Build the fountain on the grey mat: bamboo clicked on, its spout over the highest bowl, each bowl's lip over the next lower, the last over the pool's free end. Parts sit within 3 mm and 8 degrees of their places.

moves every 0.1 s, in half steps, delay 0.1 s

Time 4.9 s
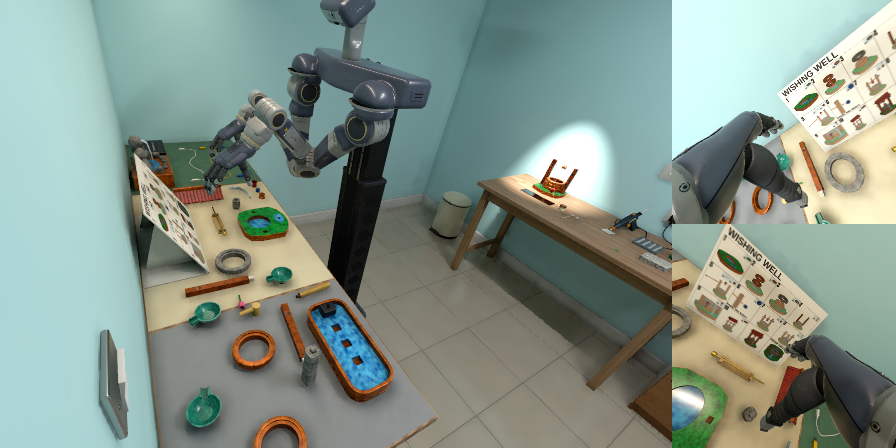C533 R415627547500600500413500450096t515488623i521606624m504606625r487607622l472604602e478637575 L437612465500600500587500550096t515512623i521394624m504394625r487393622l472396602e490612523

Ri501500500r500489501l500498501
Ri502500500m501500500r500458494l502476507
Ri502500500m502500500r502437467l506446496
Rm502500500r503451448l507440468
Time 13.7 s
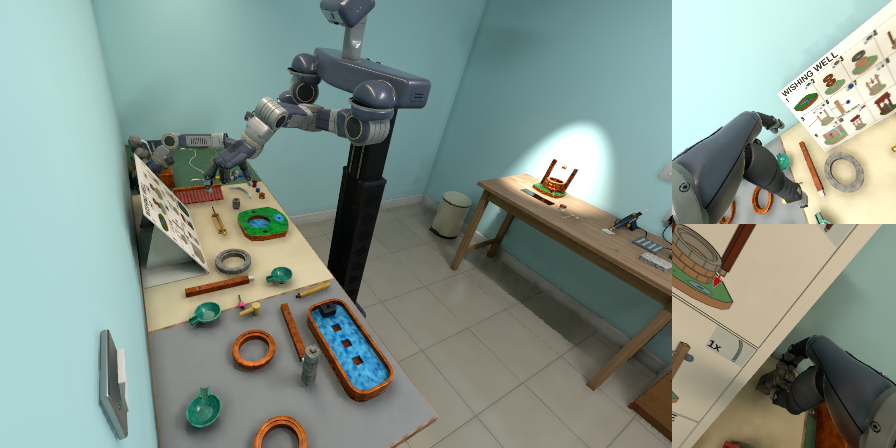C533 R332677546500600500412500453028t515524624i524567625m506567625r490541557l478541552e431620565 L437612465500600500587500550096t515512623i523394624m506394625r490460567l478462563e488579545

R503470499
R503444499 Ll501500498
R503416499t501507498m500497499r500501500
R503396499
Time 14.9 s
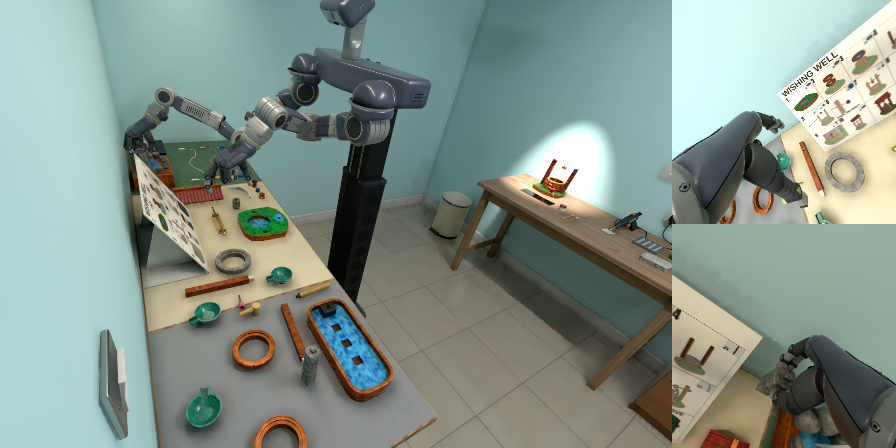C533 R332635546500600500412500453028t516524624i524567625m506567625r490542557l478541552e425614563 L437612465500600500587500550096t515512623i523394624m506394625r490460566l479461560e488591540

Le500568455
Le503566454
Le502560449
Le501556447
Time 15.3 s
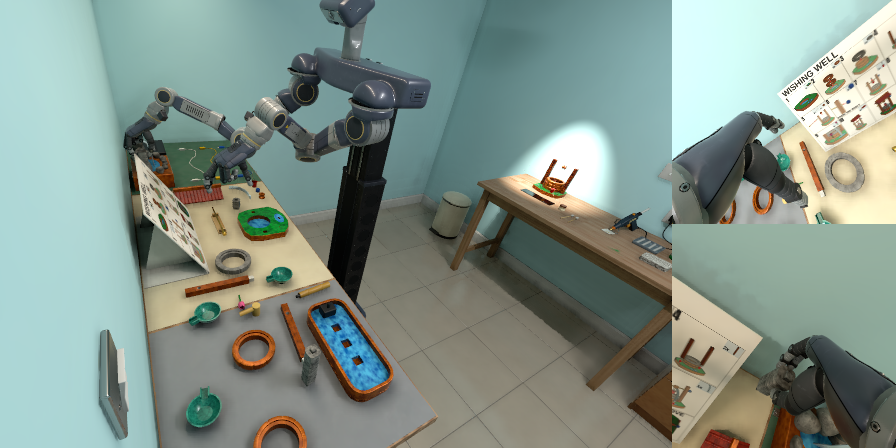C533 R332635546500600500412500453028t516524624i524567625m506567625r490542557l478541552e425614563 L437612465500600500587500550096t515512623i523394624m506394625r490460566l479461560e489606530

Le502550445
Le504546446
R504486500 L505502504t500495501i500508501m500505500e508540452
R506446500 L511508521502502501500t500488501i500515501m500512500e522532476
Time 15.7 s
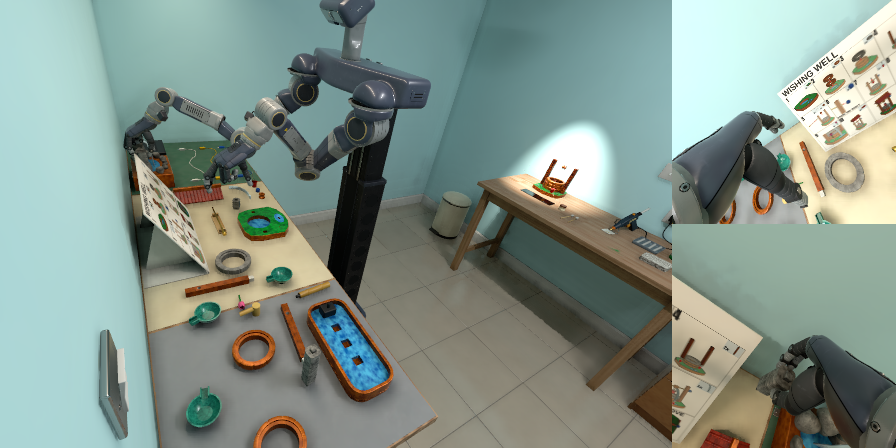C533 R332635546500600500412500453028t516524624i524567625m506567625r490542557l478541552e425614563 L437613465500600500587500550096t515511623i523397625m506395625r490460566l479461560e491616519

R513406501 L517514545502506501500t500488501i501514500m500512500
R523390500 L522520571500508500500t500487500i501511500m500512500
R538394502500498500500 L529526586500508500500t500488500i500512500m500512500
R557404503e489480485 L532532596500510500500t500488500i500513500m500512500
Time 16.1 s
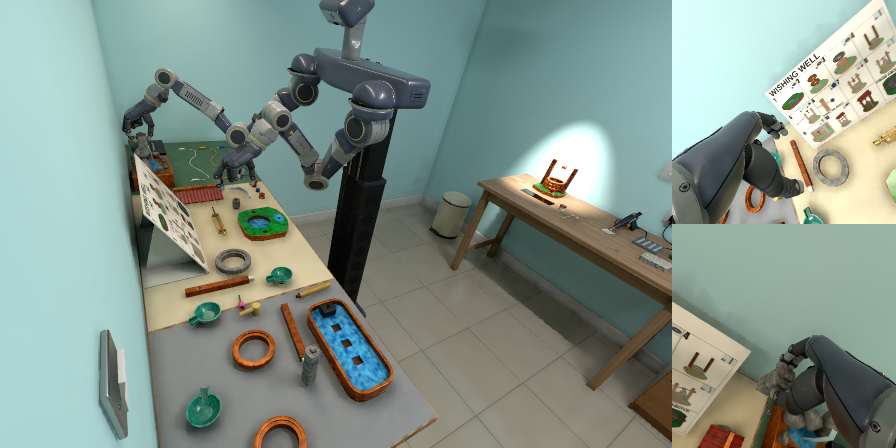C533 R336614546499600500412499453028t516524624i524567625m506567625r490542557l478541552e420608561 L441617479500600500589500546065t515494624i524415625m506412625r490460566l479461560e505623520

R574418503 L531532598500510500500t500488500i500505500m500512500
R590436500 L531532598502510501500t500496500i500504500m500505500e577534467
R595454502 L531530593502510501500t500497500m500505500e558532454
R581474501 L523526573500508500500t500501500i500501500m500501500e536522456
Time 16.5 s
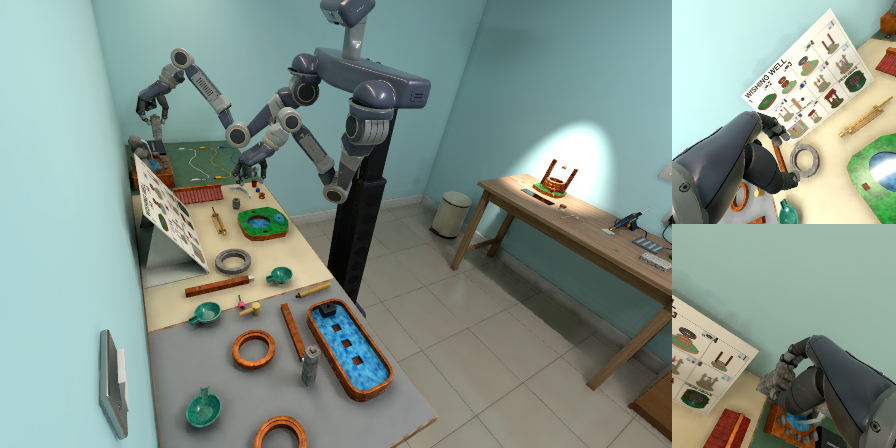C533 R354599547498600500412499453028t516524624i524567625m506567625r490542557l478541552e422609559 L447624500500600499592501539047t515485624i524423625m506422625r490460566l479461560e522631513

R564490501 L517520556501506498500t500490499i499505500m500506499r500499499l500500499e517514466
R553496501 L512516547503506499500t500498500i500501500m500501500r500499500l500501500e508510473
R551492502e502518556 L512516546502506501500l501500500e505508476
R553492501e495518618 L511516545500506500500r500500501e502506479
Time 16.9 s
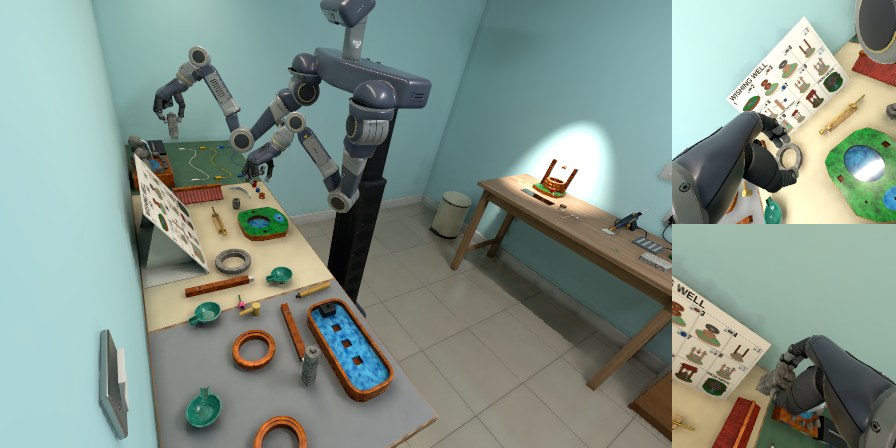C533 R366597547498600500412499452028t516524624i524567625m506567625r490542557l478541552e424613563 L449628512500600500594500535041t515481624i524425625m506425625r490459566l479461560e525634506

R556500504e499510626 L505516547500506500500t500501500i500499500e498504484
R557502503499498497500e506502601 L503518548502506501500e495502490
R554500499e506496584 L502518546502506501500e495502492
R565498493e506488584 L494524554500508500500e489500496
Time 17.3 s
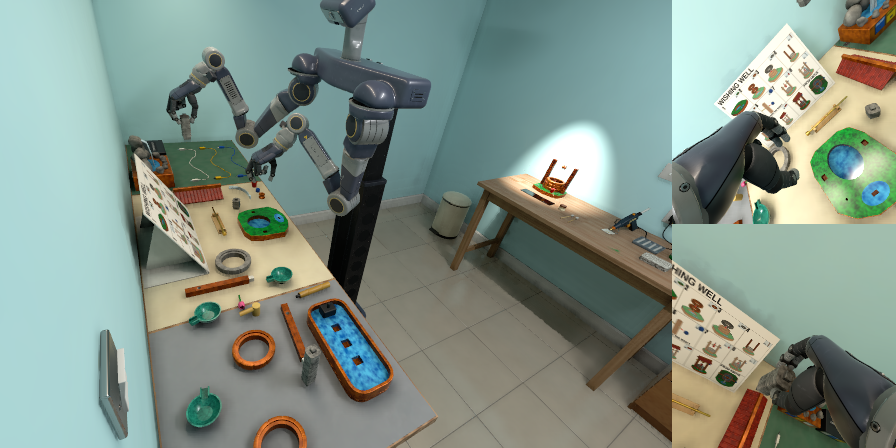C533 R377598548499600501412499452028t516524624i524567625m506567625r490542557l478541552e425614586 L450632523500600500595500530042t515482624i524425625m506425625r490460566l479461560e525635503

R589496485e508478591 L480534574500512500500e482498502
R603498473e500468579 L467542586502514501500e476494512
R601498455499498497500e484458554 L454544585502514501500
R589500436e467448519 L441544576502514501500
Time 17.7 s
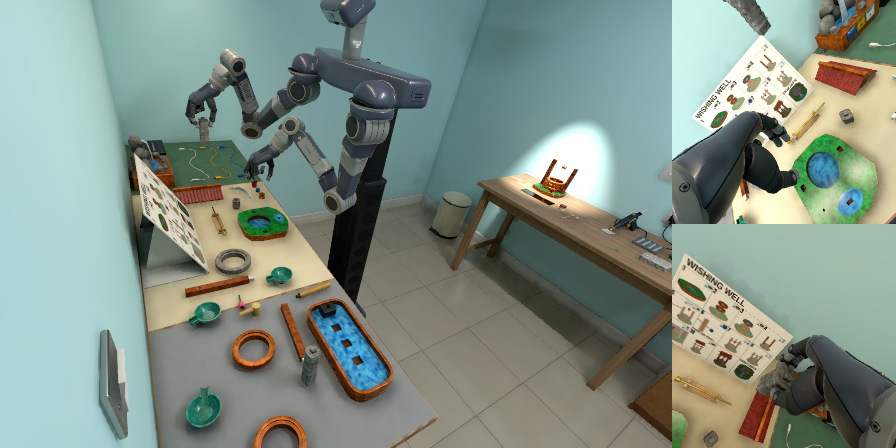C533 R397597543499600501413499451028t516524624i524567625m506567625r490542557l478541552e424608602 L443641540500600499598500521042t515482624i524424625m506425625r490460566l479461560e520633506

R575498417e450442485 L429542567502514501500
R559498409e443438463 L423542560501514503500
R541498415500498500500e447436458 L421542560501514503500
R528498432e459440467 L428550558501512503500
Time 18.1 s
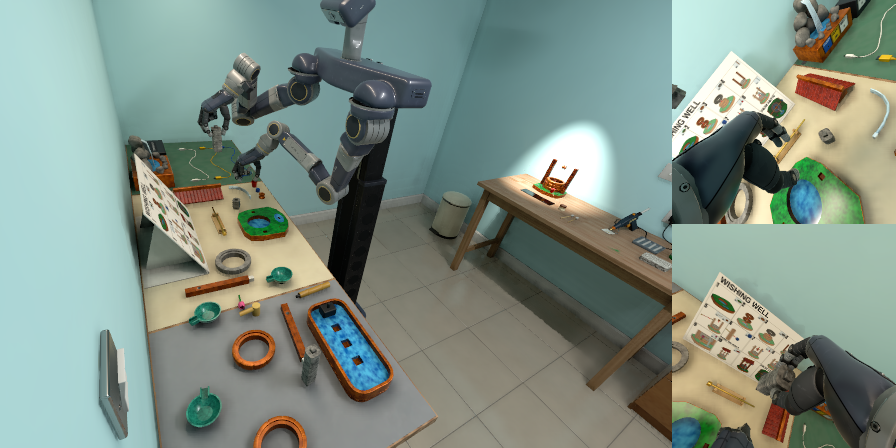C533 R410598525499600501413500451028t516524624i524567625m506567625r490542557l478541552e413594596 L426651554501600499599499511042t515482624i524424625m506424625r490460566l479461560e512628514

R519496451e471450480 L437562553501512503500
R513496471e483468487 L453570540501510503500
Re494488498 L472574523
L488566510
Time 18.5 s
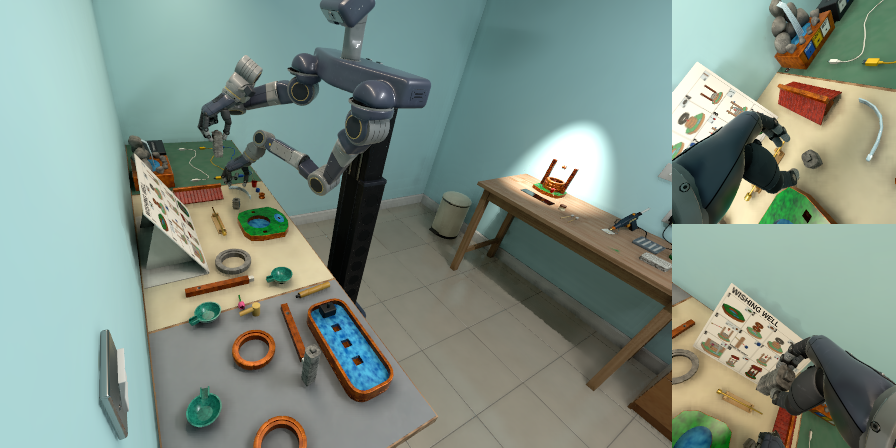C533 R412598518500600501413500450028t516524624i524567625m506567625r490542557l478541552e409586592 L415666563501600499600499505042t515482624i524424625m506424625r490460566l479461560e505624518

L497548501
L503528499502502501500
L503510499
hold
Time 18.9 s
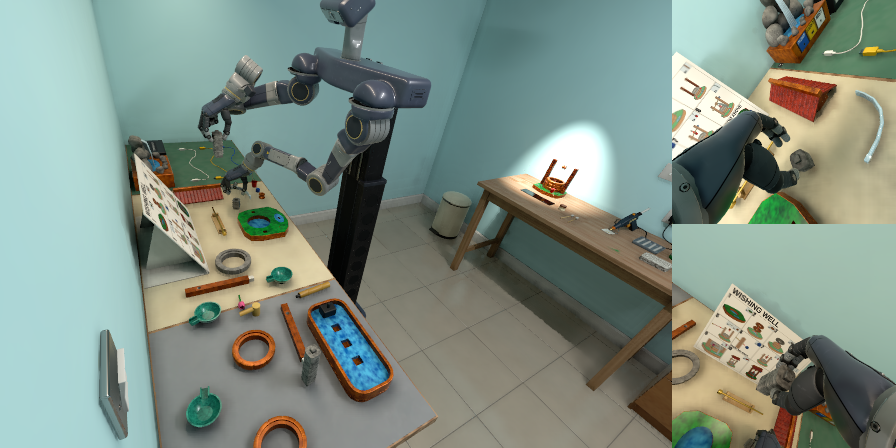C533 R412598518500600501413500450028t516524624i524567625m506567625r490542557l478541552e409586592 L414674563500600500600500504042t515482624i524424625m506424625r490460566l479461560e505625517

R503498499
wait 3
L504496500
hold
hold
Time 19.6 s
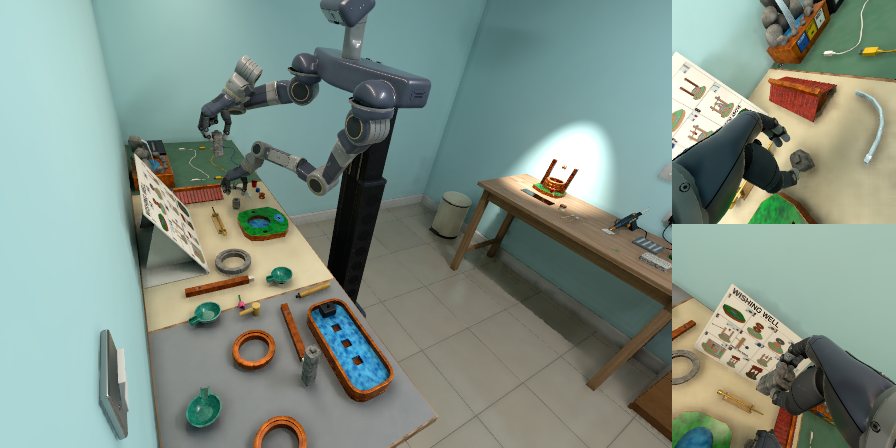C533 R412598518500600501413500450028t516524624i524567625m506567625r490542557l478541552e409586592 L414673563500600500600500504042t515482624i524424625m506424625r490460566l479461560e505625517

hold
Rt500506499i500496499 L503518497
L503536497
L503542499
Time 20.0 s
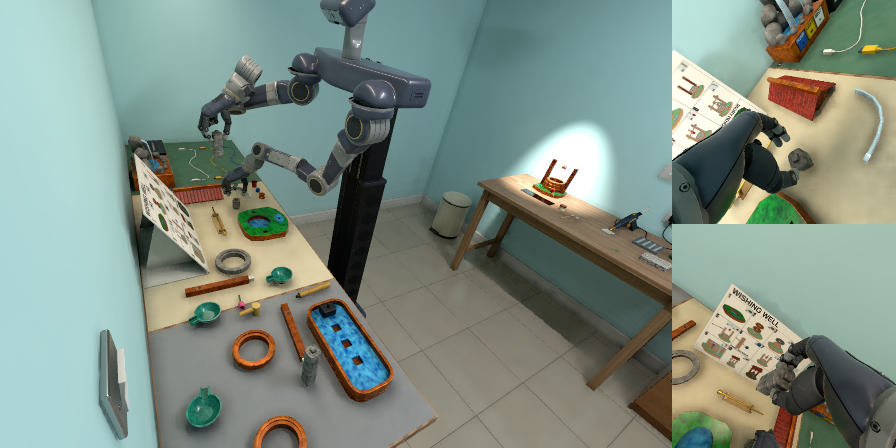C533 R412598518500600501413500450028t516524624i524567625m506567625r490542557l478541552e409586592 L415677563500600500600500504042t515482624i524424625m506424625r490460566l479461560e505625517

L501540498
L501536498
L503528499
L504514501
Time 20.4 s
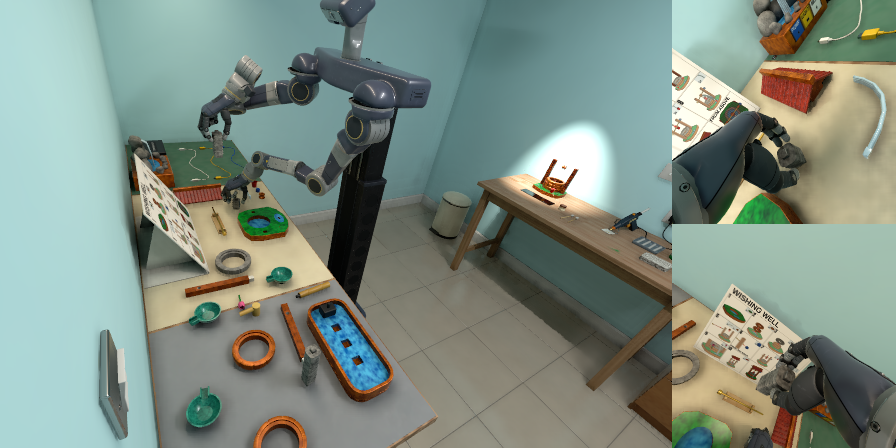C533 R412598518500600501413500450028t515524624i524567625m506567625r490542557l478541552e409586592 L414685563500600500600500504042t515482624i524424625m506424625r490460566l479461560e504625517

R505498498
L503498499
Lt500496500i500504500m500504500
Lt500495500i500505500m500505500
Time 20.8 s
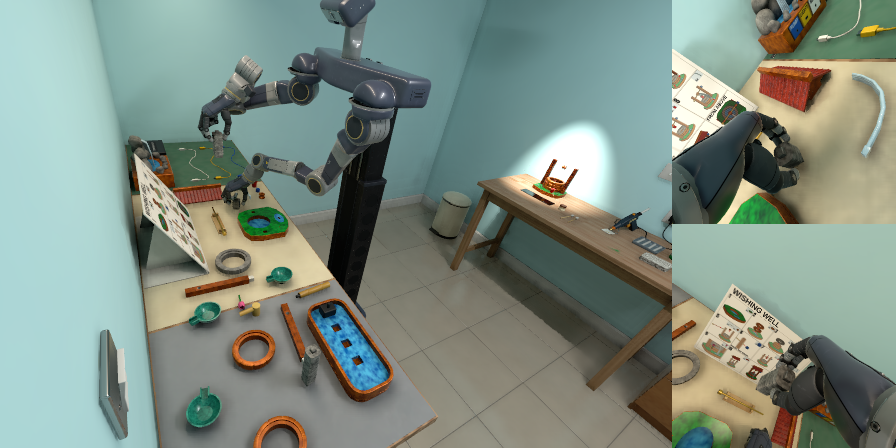C533 R412598518500600501413500450028t515524624i524567625m506567625r490542557l478541552e409586592 L415686563500600500600500504041t515481624i524425625m506425625r490460566l479461560e504625516

Lt500495500i500505500m500505500
Lt500496500i500505500m500505500
Lt500496500i500505500m500505500
Lt500496500i500505500m501505500
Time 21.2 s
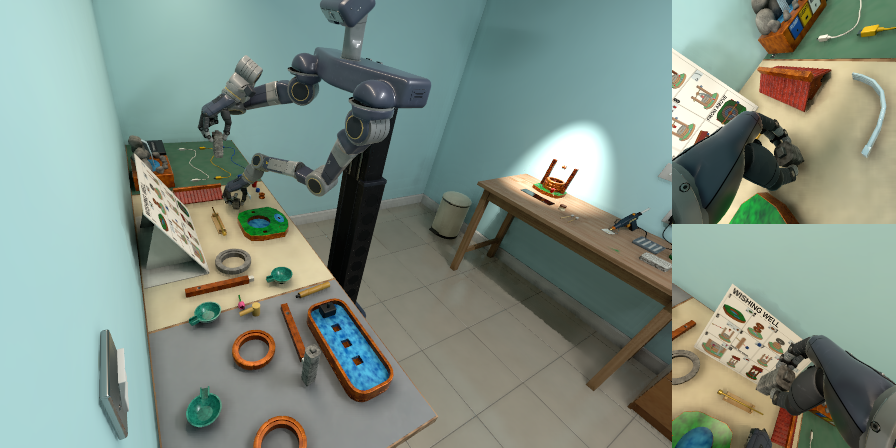C533 R412598518500600501413500450028t515524624i524567625m506567625r490542557l478541552e409586592 L415686563500600500600500504029t515476624i524432626m506432625r490460566l479461560e504625516

Lt500499500i500501500m500501500
Lt500495499i500502499m500502499r500500499l500500499
Lt500492498i499503499m500503498r500500497l500500497
Rt502506499i499496499
Lt501492498i499505499m500504499r500500497l500500497
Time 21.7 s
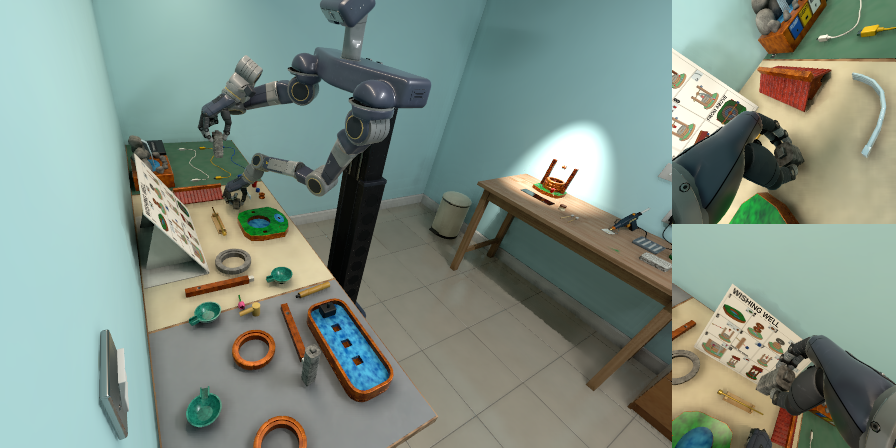C533 R412598518500600501413500450028t515524624i524567625m506567625r490542557l478541552e409586592 L415686563500600500600500504027t515475624i524433625m506433625r490460564l479461558e504625516

Li500505499r500500497
Lr500500497l500499498
L502494501
L502480501r500499497l500499498
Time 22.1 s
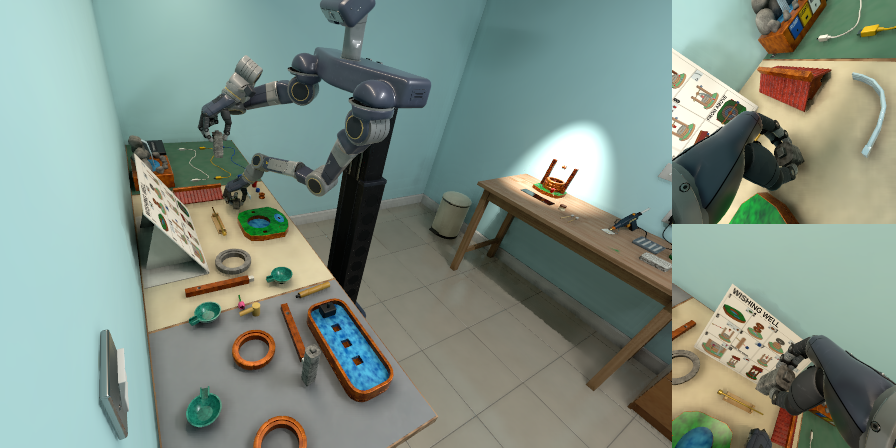C533 R412598518500600501413500450028t517524624i524567625m506567625r490542557l478541552e409586592 L415686563500600500600500504027t515475624i524433625m506433625r490460561l479460555e504625516

Rt499506499 L502462501
L503446499
L504434500r500499499l500499499
L503434499
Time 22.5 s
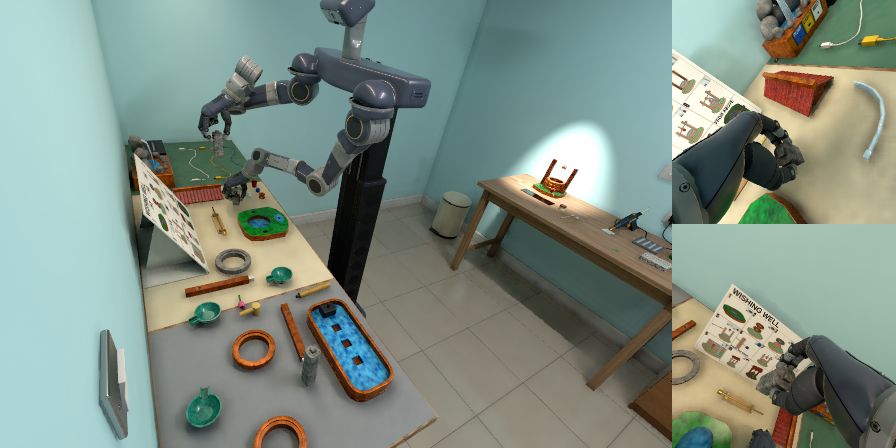C533 R412598518500600501413500450028t516524624i524567625m506567625r490542557l478541552e409586592 L414677563500600500600500504027t515475624i524433625m506433625r490459558l478459553e505625517

L503442499
L503454499
L503468499
L502484501
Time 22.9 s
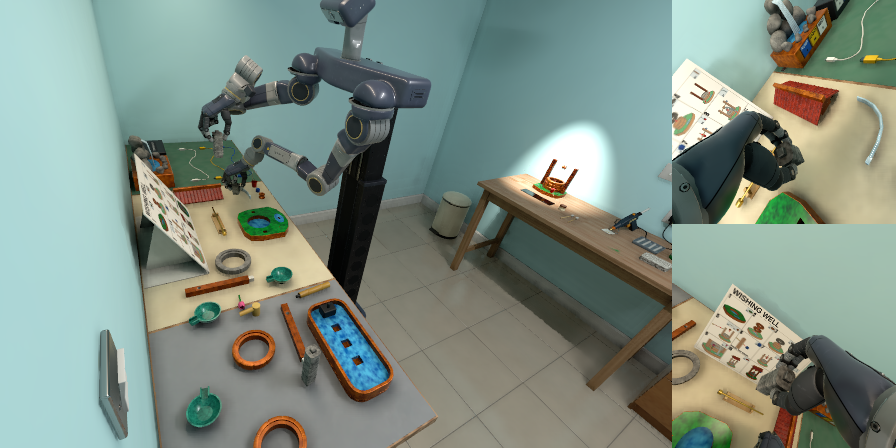C533 R412598518500600501413500450028t515524624i524566625m506567625r490542557l478541552e409586592 L415666563500600500600500504027t515475624i524433625m506433625r490458558l478458552e505624518

L502494501
hold
hold
B500502500
B499509500
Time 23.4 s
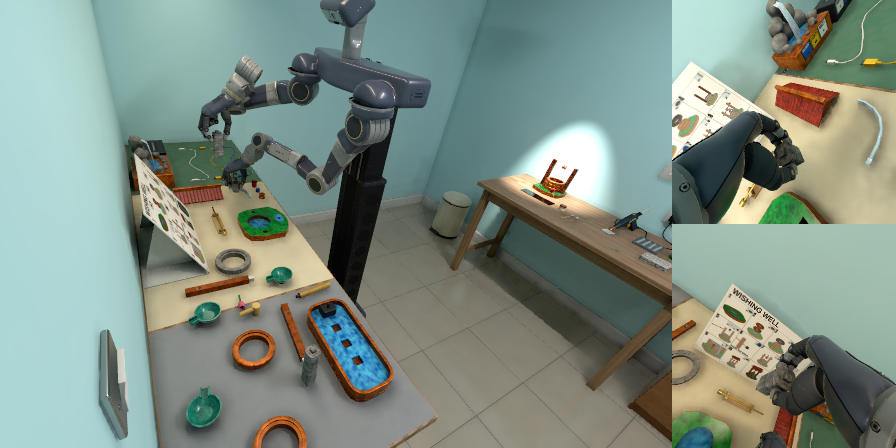C533 R412598518500600501413500450028t515524624i524566625m506567625r490542557l478541552e409586592 L414665563500600500600500504027t515475624i524433625m506433625r490458558l478458552e505624518

B497520500
B496530499
B495540499
B495548499
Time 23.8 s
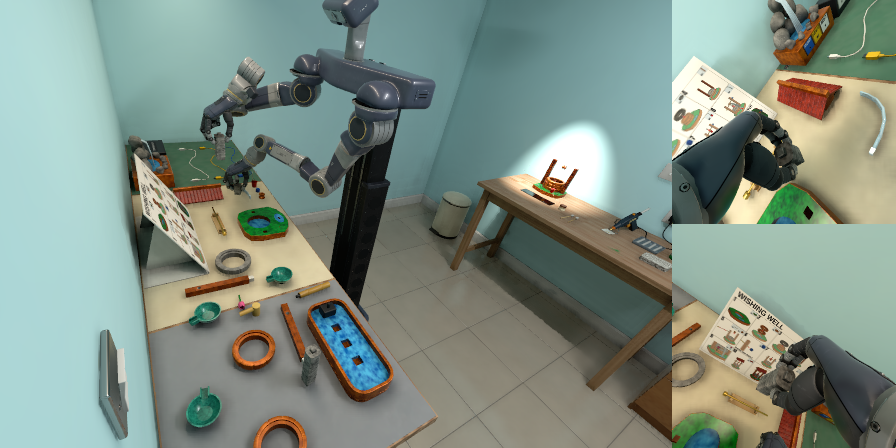C533 R418598511500600500413500451028t515524624i524566625m506567625r490542557l478541552e416586581 L420665555500600500600500504027t515475624i524433625m506433625r490458558l478458552e513625508

B494555499
B493560499
B492564499
B492566499
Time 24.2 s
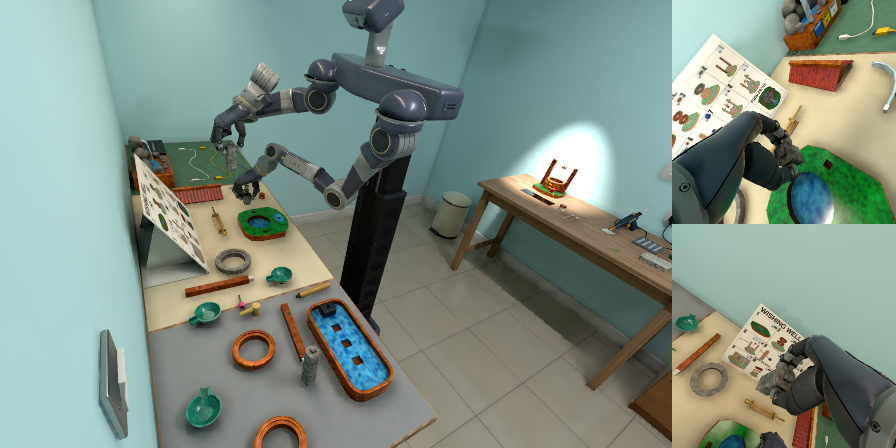C533 R433598490500600501413500451028t515524624i524566625m506567625r490542557l478541552e432586561 L435665535500600500600500503027t515475624i524433625m506433625r490458558l478458552e528624487

R504498500 B492566498
B492565498
B493563499
B493559499
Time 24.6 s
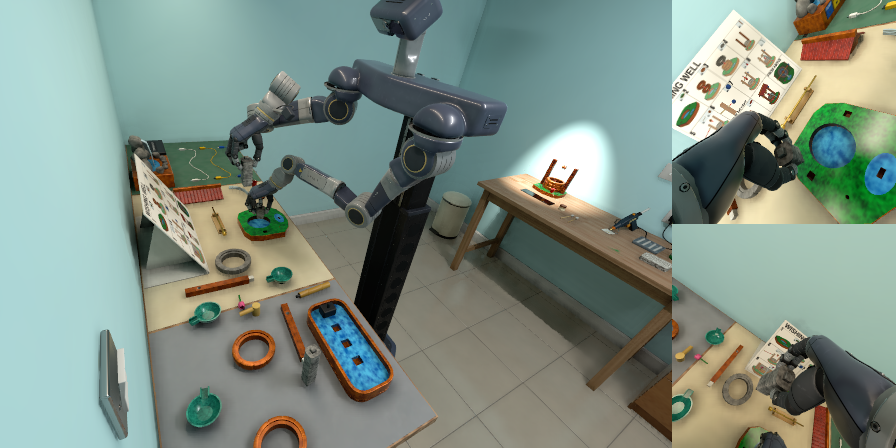C533 R450598467499600501413500451028t515524624i524566625m506567625r490542557l478541552e449586539 L453665512500600500600500503027t515475624i524433625m506433625r490458558l478458552e545624464

B494553499
Rt501507499m500498500 B494546499
B495537500
Lt502492499 B497528500
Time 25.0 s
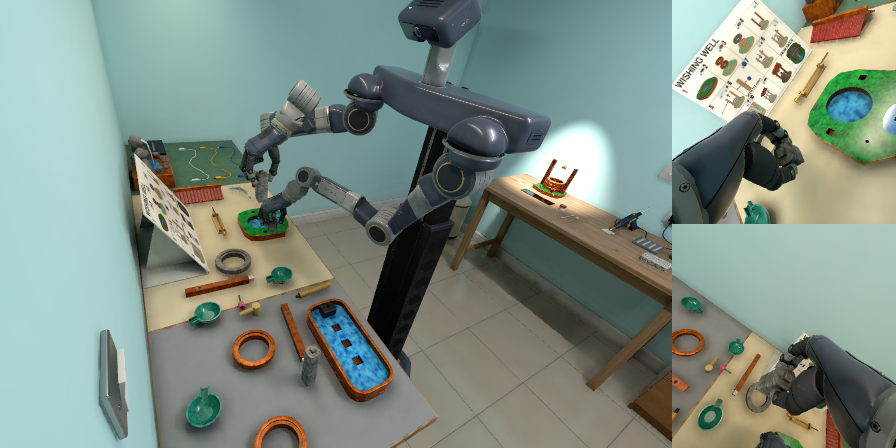C533 R464598449499600501413500452028t515524624i524567625m506567626r490542557l478541552e462586523 L466665494500600500600500503027t515475624i524433625m506433625r490458558l478458552e557624448

B498518500
hold
hold
L500500504
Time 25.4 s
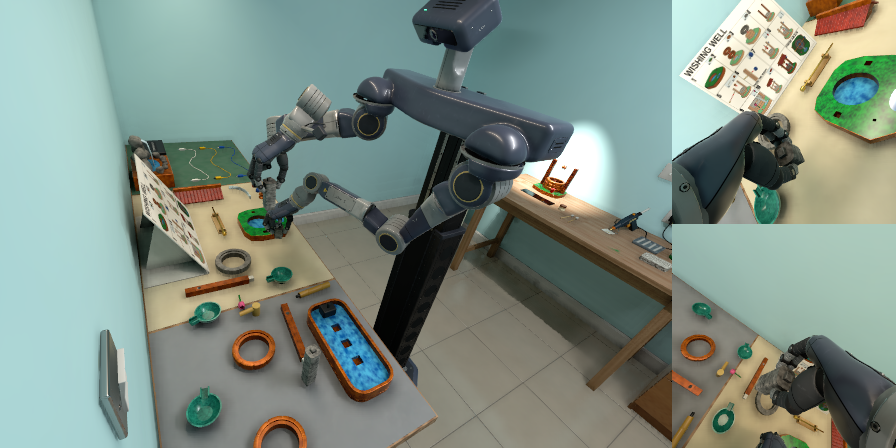C533 R468598444499600501413500451028t516524624i524567625m506567626r490542557l478541552e465586519 L470665489500600500600500503027t516475625i524433625m506433625r490458558l478458552e560624444

hold
hold
hold
hold
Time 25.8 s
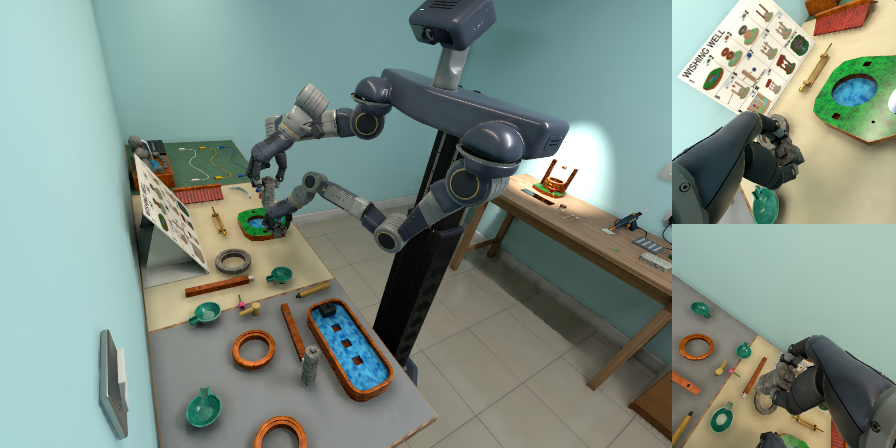C533 R467598445500600500413500451028t516524624i524567625m506567626r490542557l478541552e464586519 L470665490500600500600500503027t516475625i524433625m506433625r490458558l478458552e560624444

hold
hold
hold
E501501
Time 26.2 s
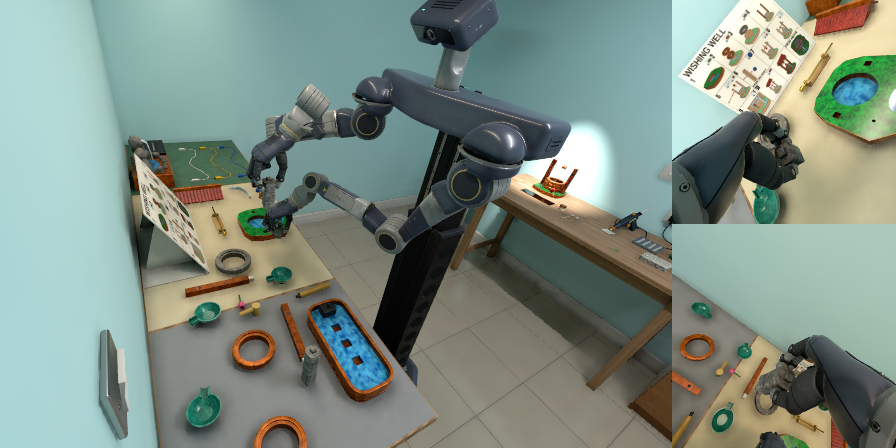C533 R467598445500600501413500451028t516524624i524567625m506567626r490542557l478541552e464586519 L470665490500600500600500503027t516475625i524433625m506433625r490458558l478458552e560624444

E510514
E524535
E536551
E534548
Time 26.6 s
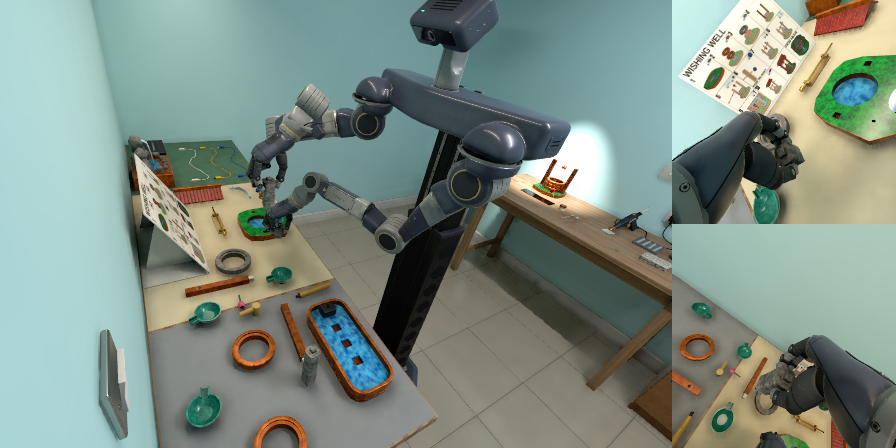C533 R467598445500600501413500451028t516524624i524567625m506567626r490542557l478541552e464586519 L470665490500600500600500503027t516475625i524433625m506433625r490458558l478458552e560624444

Lt500492498
hold
hold
hold
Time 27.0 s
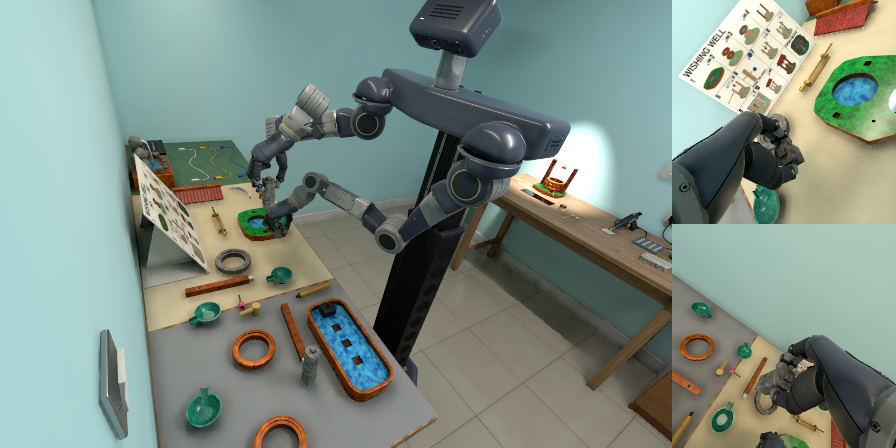C533 R467598445500600501413500451028t516524624i524567625m506567626r490542557l478541552e464586519 L470665490500600500600500503027t516475624i524433625m506433625r490458558l478458552e560624444

hold
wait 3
Le513494519
Le521490532
Le522488535
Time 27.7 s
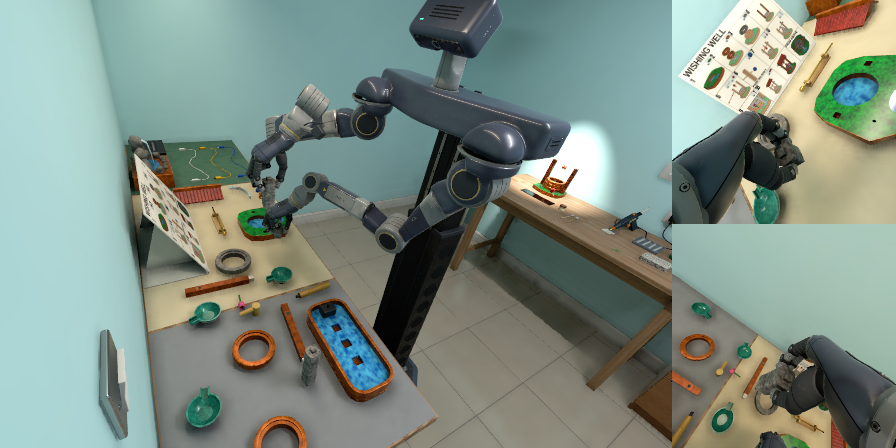C533 R467598445500600501413500451028t516524624i524567625m506567626r490542557l478541552e464586519 L470665490500600500600500503027t516475624i524433625m506433625r490458558l478458552e562623447

Rm500497498 Le520486534
Le519482536
Le519480536
Le517478535
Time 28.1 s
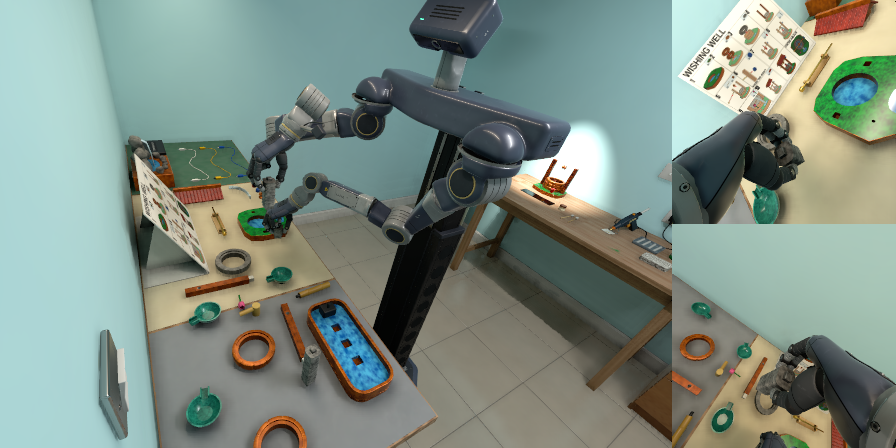C533 R467598445500600501413500451028t516524624i524567625m506567625r490542557l478541552e464586519 L470665490500600500600500503027t516475624i524433625m506433625r490458558l478458552e567620455

Le514476536
Le514472536
Le512470536
Le510466535
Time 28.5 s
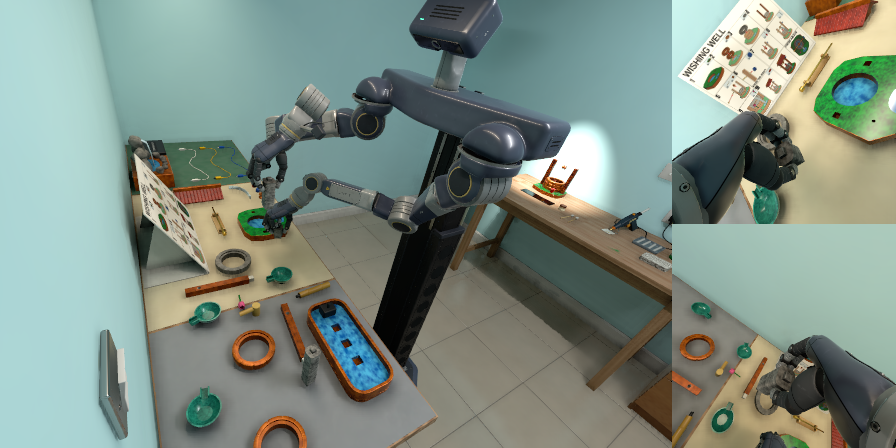C533 R467598445500600501413500451028t516524624i524567625m506567625r490542557l478541552e464586519 L470665490500600500600500503027t516475624i524433625m506433625r490458558l478458552e570614462

Le508464534
Le505470528
hold
hold
